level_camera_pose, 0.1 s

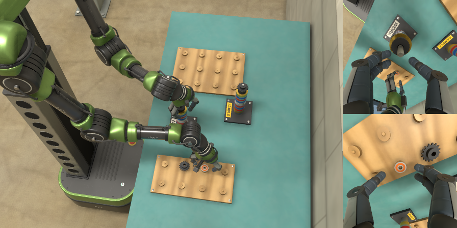R 49 1545 612, -3 100 2, -87 -3 49, 62, tips 0 -40 146, 12 38 146, -12 39 146. L -31 1415 793, 0 100 1, 91 0 41, 37, tips 0 28 145, 12 -27 147, -12 -26 147. Base. Camera 1604, -5 87 48, 100 6 0
R512886403497600502413497549062t500500500i500500500m500500500 L492854448500600501591500541037t500500500i500500500m500500500 B500500500

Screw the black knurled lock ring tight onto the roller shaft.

Rt500500499 L492854456500600500591500540037t500499500
